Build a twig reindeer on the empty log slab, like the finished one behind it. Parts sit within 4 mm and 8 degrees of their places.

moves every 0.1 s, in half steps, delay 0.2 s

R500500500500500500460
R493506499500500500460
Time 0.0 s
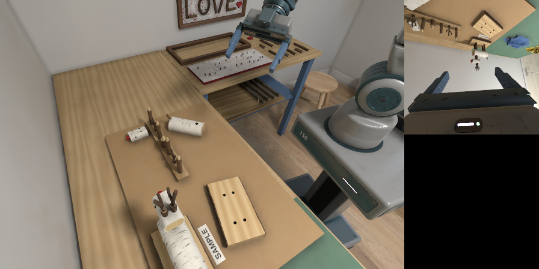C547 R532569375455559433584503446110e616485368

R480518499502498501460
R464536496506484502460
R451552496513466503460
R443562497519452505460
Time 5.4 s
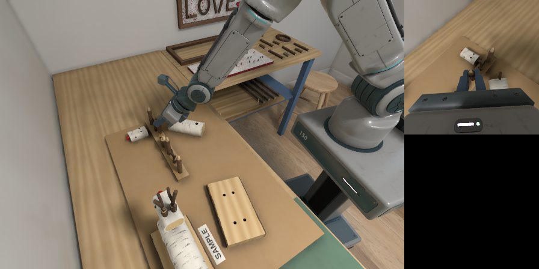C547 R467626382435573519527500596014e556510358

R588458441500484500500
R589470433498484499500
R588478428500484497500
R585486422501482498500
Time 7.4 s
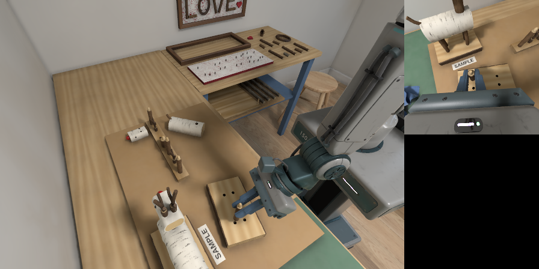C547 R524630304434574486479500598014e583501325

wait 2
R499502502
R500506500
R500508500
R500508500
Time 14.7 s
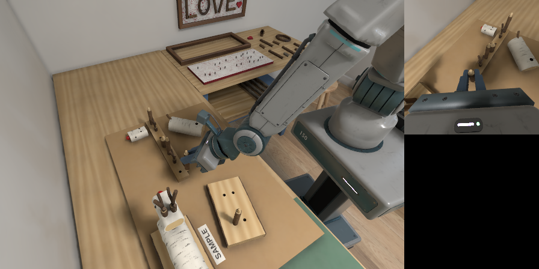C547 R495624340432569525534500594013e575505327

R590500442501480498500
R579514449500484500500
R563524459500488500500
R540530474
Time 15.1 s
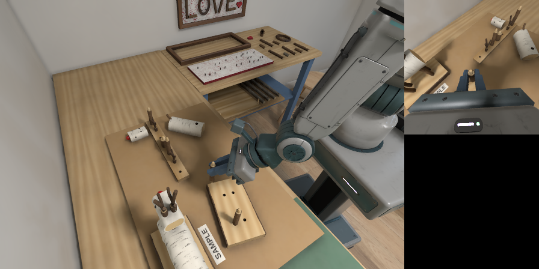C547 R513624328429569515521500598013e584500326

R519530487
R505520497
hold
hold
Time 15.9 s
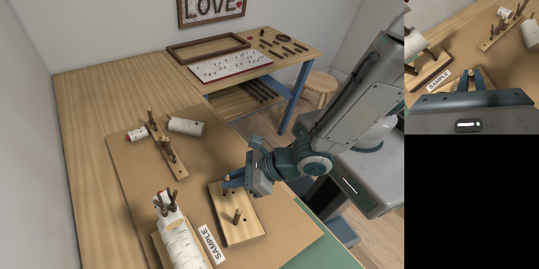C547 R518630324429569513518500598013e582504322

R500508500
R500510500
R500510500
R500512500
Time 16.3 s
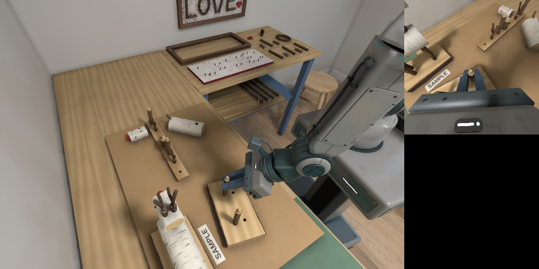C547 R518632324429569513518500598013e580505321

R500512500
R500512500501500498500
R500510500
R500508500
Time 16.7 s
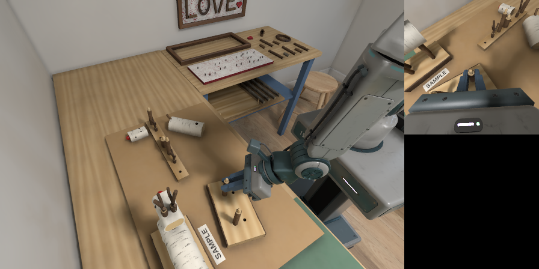C547 R518634324429569513518499598013e579507319

hold
hold
R500502500500500500510
R500502500500500500509
hold
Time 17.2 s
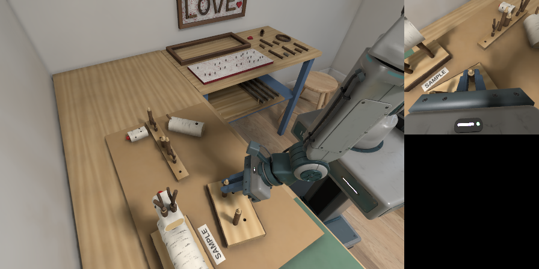C547 R518635324429569513518499598021e578508319

hold
hold
hold
hold
hold
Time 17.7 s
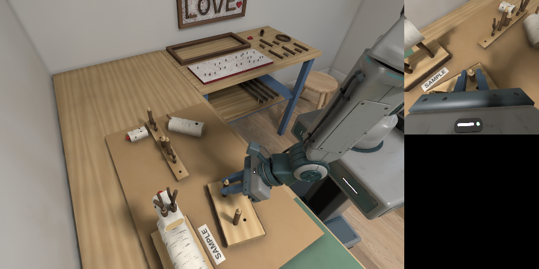C547 R518635324429569513518499598022e578508318

R504482501
R507462501
R511446499
R511442499
R505446504
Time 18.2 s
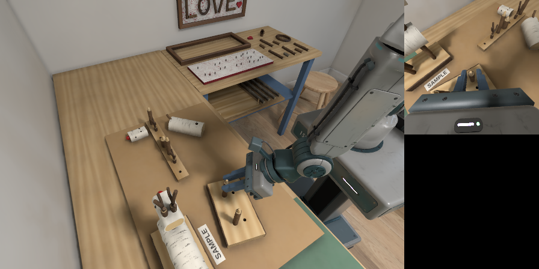C547 R520627324429569513518499598022e583503322

R494452513
R472466534498504496500
R451480553499506492500
R431494570497510487500
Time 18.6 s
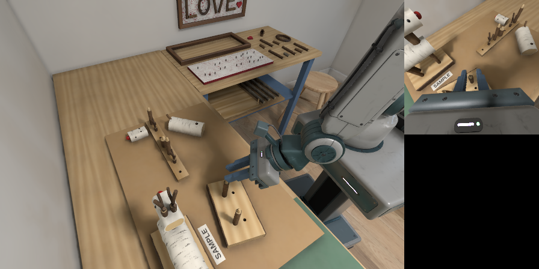C547 R517618329431571514519499598022e591496330

R423504577496510486500
R419510579496512486500
R419514579496512483500
R419518576494512485500
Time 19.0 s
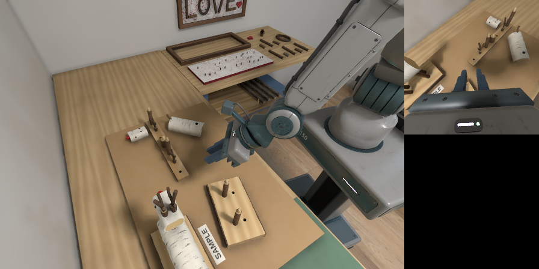C547 R503619342438576517526499597022e583497335

R420522574496512486500
R425528568496510489500
R431532555496506492500
R448532540498504496500
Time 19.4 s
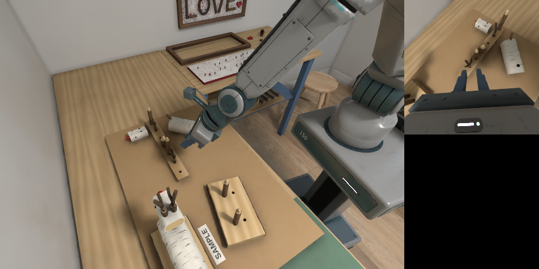C547 R487624357448583519533499594022e570505334

R468528523
R485514506
R496504502
hold
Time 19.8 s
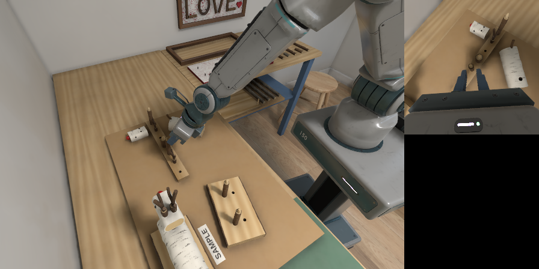C547 R479629363450584519535499594022e561510337

hold
R494510501
R487520503
R482530506
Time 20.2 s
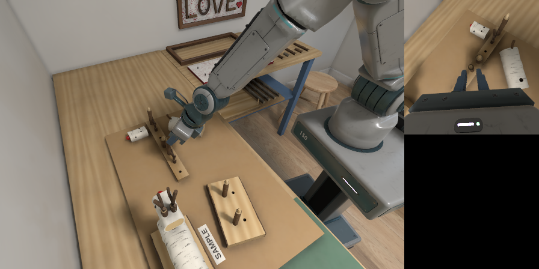C547 R479630363449584519535499594022e561510338

R481534507
R484528507
R488520505
R493510502
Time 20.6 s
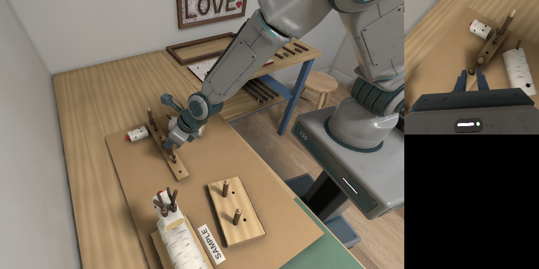C547 R475636365450584519535499594022e555515341

hold
hold
hold
R501498498500500500478
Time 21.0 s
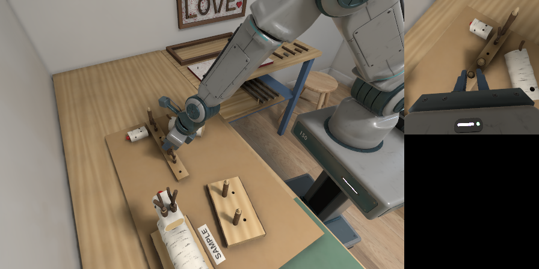C547 R474638365450584519535499594022e553516342

hold
hold
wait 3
R500488500
R500474500
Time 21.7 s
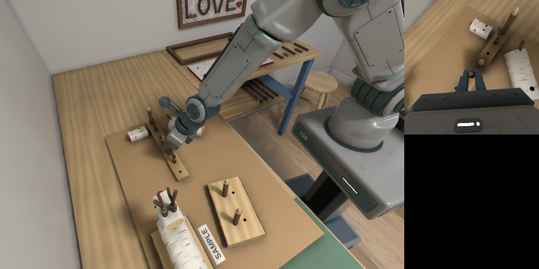C547 R474637365450584519535499594014e554516342

R503454500
R507438501500498503500
R520422501504498508500
R540416502505496512500
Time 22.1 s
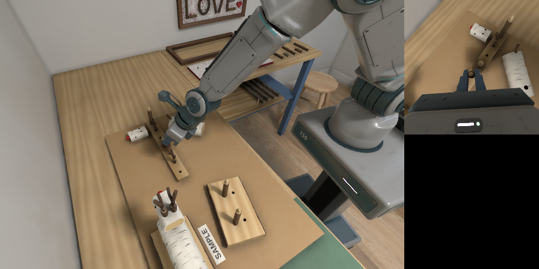C547 R475629365449584519534500594014e559511338

R563426495506494515500
R584446492504492514500e581432565
R596470481504492511500e572446560
R601490466504492508500
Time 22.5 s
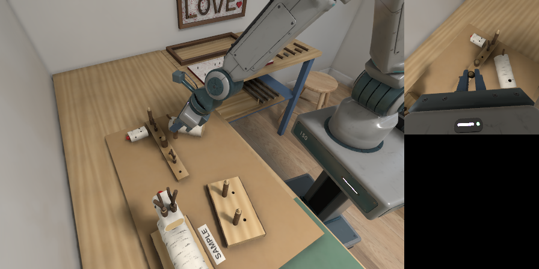C547 R486614364440578520531500595014e575498345

R598506451502492504500
R593516442500492500500
R583524431498492493500
R575530422498492490500
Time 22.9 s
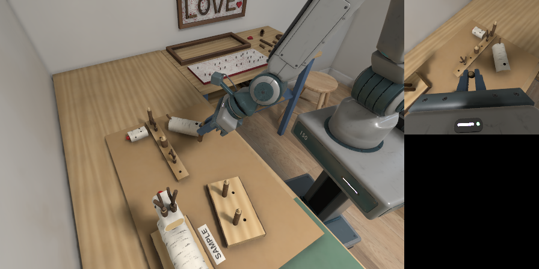C547 R509614354436575517525500597014e586492350

R566538414497494485500
R556542411497494485500
R543544414497494485500
R531546425496496486500
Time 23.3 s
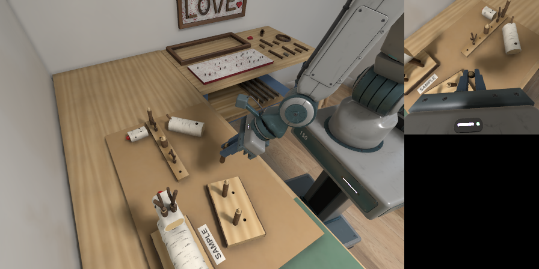C547 R520621338442581513521499598014e589493342

R519542448
R507534472
R502518491
R500506497
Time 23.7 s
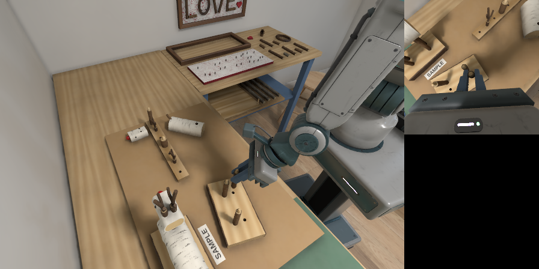C547 R525630326447584511519500598014e584497334

hold
hold
R499502502
R499504502501498498500
R500506500
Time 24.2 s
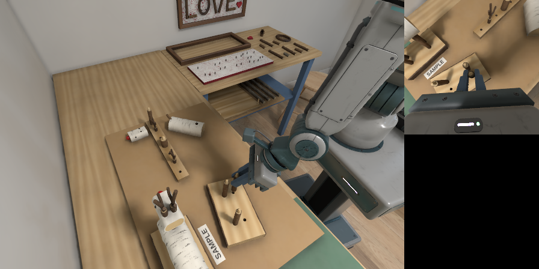C547 R525630326447584510519500598014e583498333

R501508498
R500510500
R500510500
R500510500
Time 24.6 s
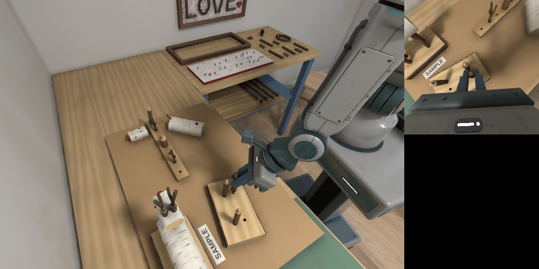C547 R525632326447584510518499598014e582499332

R500512500
R500512500
R500512500
R500508500
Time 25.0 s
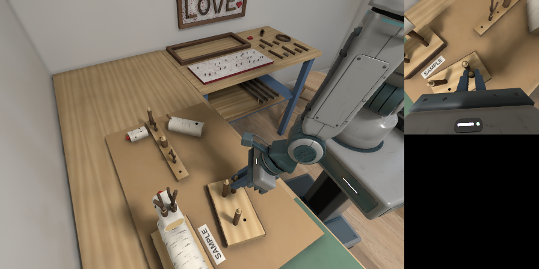C547 R525635326447584510518499598014e579500332

hold
R500502500
hold
hold
R500502500498500499510
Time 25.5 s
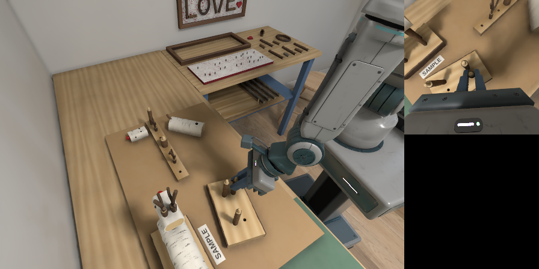C547 R525635326447584510518499598014e578501331

R500502500498500499509
hold
hold
hold
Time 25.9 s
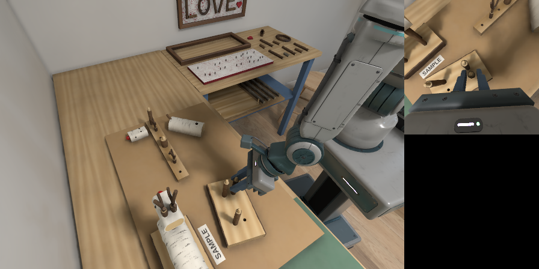C547 R525636326448585510518500598023e578501332

hold
hold
hold
R502482501502500501500
R504464501
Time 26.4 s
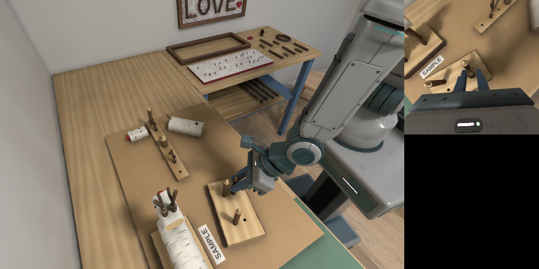C547 R525636326448585510518500598023e578501332

R508450499
R508446499
R504446501
R498452509
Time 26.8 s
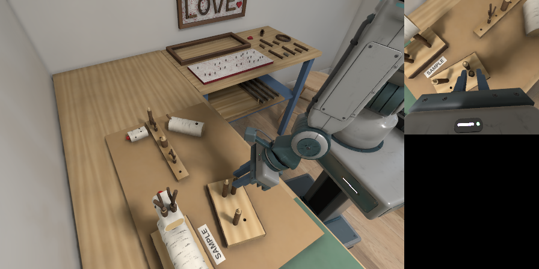C547 R526625326447584510518499598023e588495335

R480464527502502504500
R459476546502504510500
R441486565504504514500
R429492579504506517500
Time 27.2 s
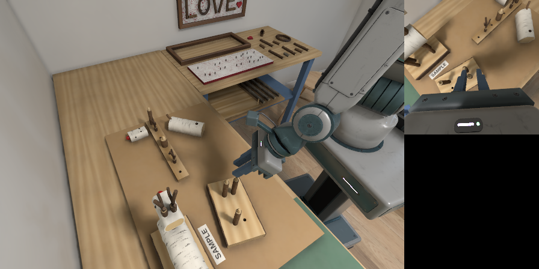C547 R521618333444582512519499598023e593492340

R424498585503508518500
R423502584503508518500
R423504584503508518500
R423504584504508517500
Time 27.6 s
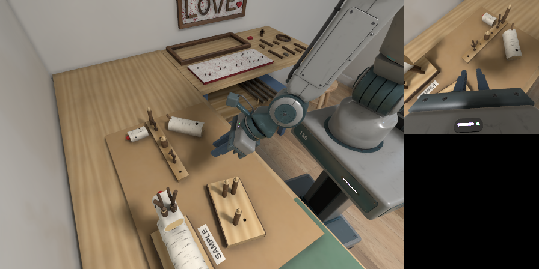C547 R506618350435574517525499597023e583494344

R424506585503508513500
R425508584504508508500
R427510582502508504500
R428512581500508503500
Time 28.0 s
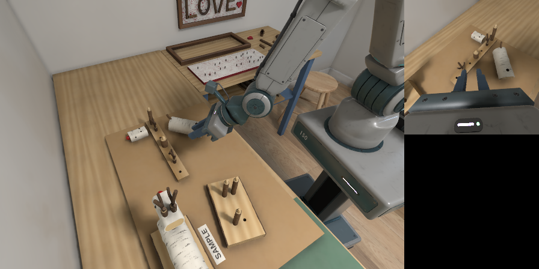C547 R492619365431569522529499596023e571499350

R427514582498508499500
R427516582498508496500
R426518579498506493500
R429520576498506493500
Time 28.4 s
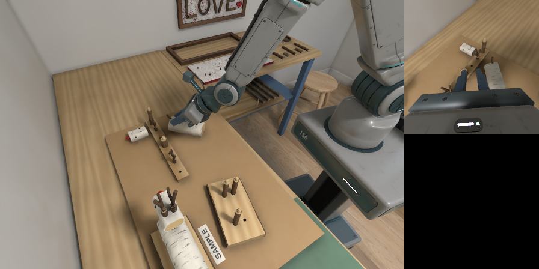C547 R477622382433570525535499594023e561506357

R431524570497506495500
R437526560497504495500
R453524541498502496500
R470520524
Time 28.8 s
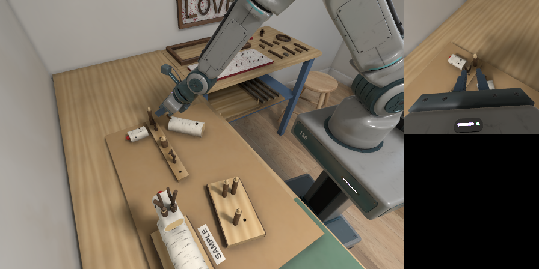C547 R463628397437573526538500592023e551514364

R485512508
hold
hold
hold
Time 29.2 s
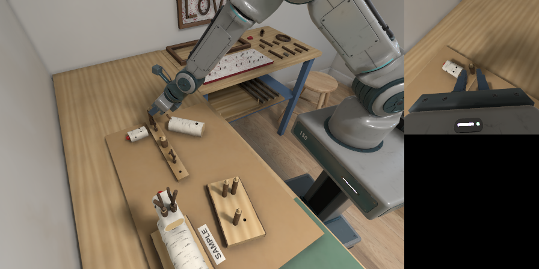C547 R458630400438574527539500592023e548518366

hold
R493508505
R486518507
R478526511
R477528509
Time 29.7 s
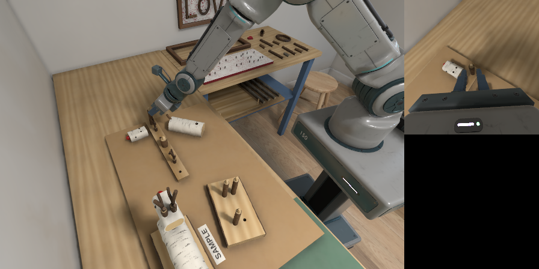C547 R457632401438574527539500592023e546520367

R480524509
R485518506
R492508504
hold
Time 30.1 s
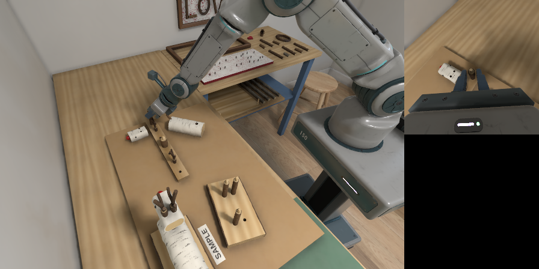C547 R453637402438574526539499592023e543525368

hold
hold
R500500500500500500478
hold
hold
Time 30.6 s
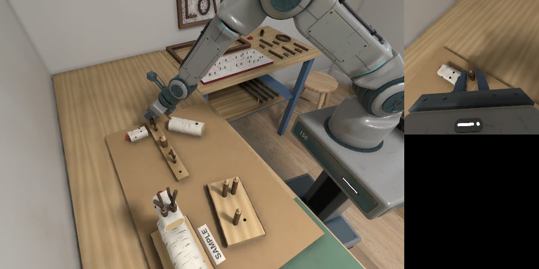C547 R453637403438574527539500592014e542525369

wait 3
R500486500
R500472500502500501500
R501450498
R503432497503498505500
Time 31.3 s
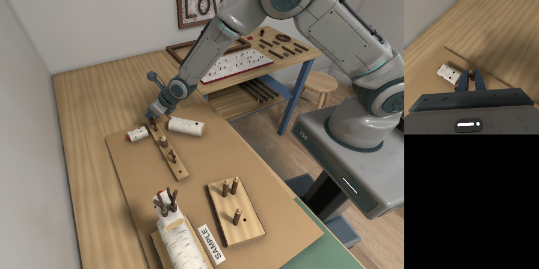C547 R452636403438574527539500592013e543524368

R506410489505496512500
R511396483507494519500
R520390473509494523500e567434498
R528396463508492525500e572436495
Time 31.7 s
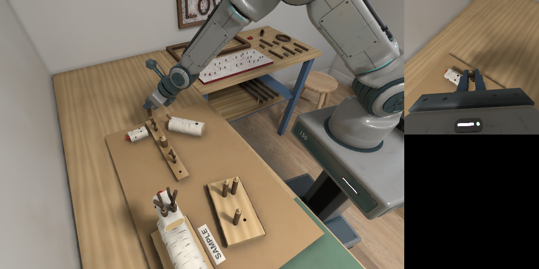C547 R453621401433569527537499593013e552513366

R538406451508492525500e572440485
R547416437508490525500e572446479
R554430425508492522500e570452478
R559444422506490521500e566460477
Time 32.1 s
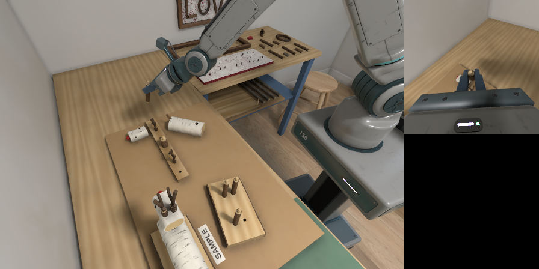C547 R460600393421554527532500595013e567501363

R563460417506490518500e560468477
R569472414504490514500
R570486413504490511500
R571496411501490508500
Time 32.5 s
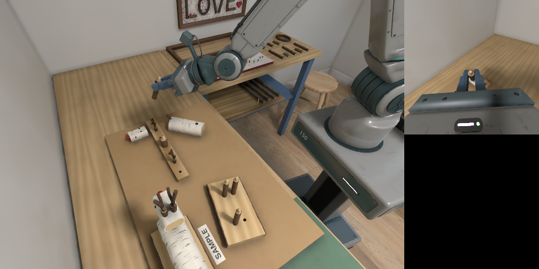C547 R474588374411541523524499597013e580494359

R570508410500490503500
R570516413500490500500
R570526413499490494500
R570534413498490490500
